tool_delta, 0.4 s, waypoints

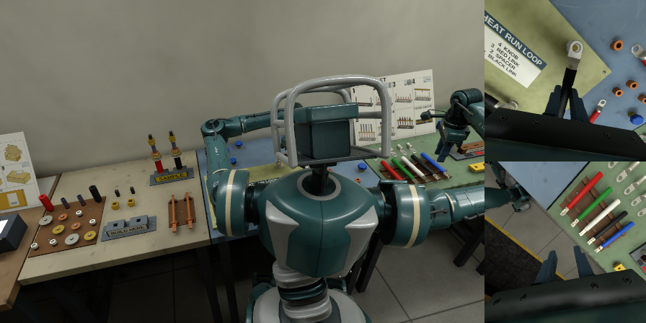R 644 637 798, 0 100 1, 32 -1 95, 33. L 165 726 923, 0 100 0, 74 0 67, 18. Base. Camera 822, -3 62 79, 100 6 0

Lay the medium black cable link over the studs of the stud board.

R500500500 L500500507500500500491 B500500500
